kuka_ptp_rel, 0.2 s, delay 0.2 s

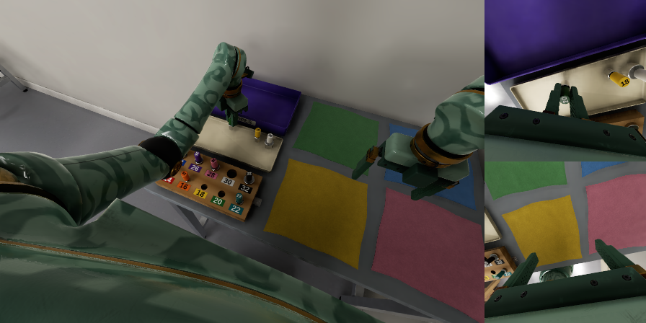R joints 115 40 -122 117 -108 79 -129, 412 -181 182, 0 0 -100, -1 -100 0, 110. L joints 43 8 -11 73 141 138 106, 546 245 59, 0 0 -100, -50 -87 0, 18. Torso joints 357. Base. Camera 122 27 578, 48 20 -86, 39 -92 0

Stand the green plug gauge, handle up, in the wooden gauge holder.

L: PTP_REL {A1 -2.28, A2 3.39, A3 -3.75, A4 8.11, A5 -1.13, A6 7.95, A7 -0.68}
L: GRIP(14.6)
